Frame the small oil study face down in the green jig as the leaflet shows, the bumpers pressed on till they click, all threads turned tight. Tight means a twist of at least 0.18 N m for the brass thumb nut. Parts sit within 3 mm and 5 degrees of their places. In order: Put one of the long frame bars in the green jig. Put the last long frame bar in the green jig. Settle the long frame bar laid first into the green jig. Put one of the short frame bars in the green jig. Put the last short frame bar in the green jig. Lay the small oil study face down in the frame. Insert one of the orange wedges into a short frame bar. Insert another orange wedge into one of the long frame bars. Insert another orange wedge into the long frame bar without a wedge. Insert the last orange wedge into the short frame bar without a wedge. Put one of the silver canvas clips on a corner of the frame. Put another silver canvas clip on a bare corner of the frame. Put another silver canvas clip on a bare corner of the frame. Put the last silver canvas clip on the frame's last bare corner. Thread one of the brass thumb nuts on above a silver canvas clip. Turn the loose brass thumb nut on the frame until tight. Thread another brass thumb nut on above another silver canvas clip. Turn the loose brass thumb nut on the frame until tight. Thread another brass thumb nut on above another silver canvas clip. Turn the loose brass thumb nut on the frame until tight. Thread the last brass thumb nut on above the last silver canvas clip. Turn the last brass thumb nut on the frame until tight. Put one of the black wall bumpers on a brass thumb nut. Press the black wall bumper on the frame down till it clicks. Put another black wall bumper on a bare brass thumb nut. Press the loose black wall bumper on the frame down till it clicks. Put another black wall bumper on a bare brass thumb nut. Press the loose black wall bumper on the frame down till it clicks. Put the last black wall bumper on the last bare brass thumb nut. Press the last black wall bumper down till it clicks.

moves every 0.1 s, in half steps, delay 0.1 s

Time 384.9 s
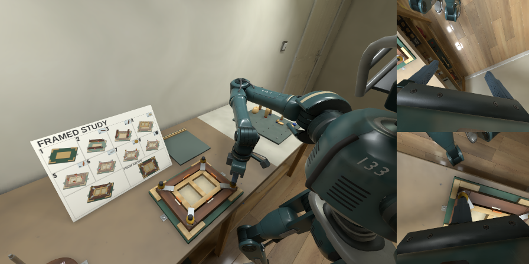C535 R545638366499600500468500405000e553572440 L534596251500600499503499400110e591528205

R500526500499500498500
R500528500
R500530500
hold
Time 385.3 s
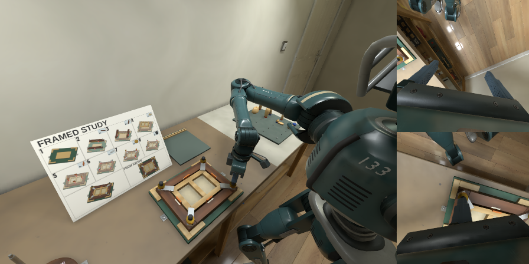C535 R545638366499600499468499405000e553572440 L534596251500600499503499400110e591528205

hold
R500516500
R498500501500500497522
R497472505
R493440511500500500540
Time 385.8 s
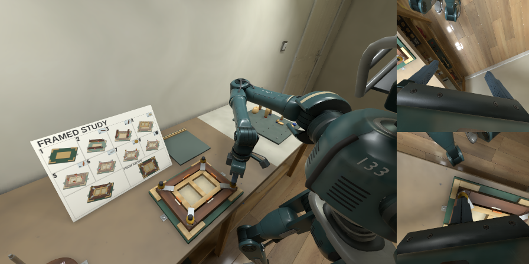C535 R545636366500600500468500405010e554571440 L533596251500600499503499400110e591528205

R488412520500502500540
R484406528500502500540e531452521
R484418528500500500533e531458521
R488438523
